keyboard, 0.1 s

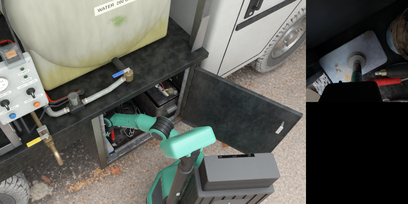R -207 1590 810, -24 97 -1, -19 -4 98, 0. Camera 1620, 5 82 57, 100 -6 0

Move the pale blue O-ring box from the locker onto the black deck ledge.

> d1 r4 w1 j4
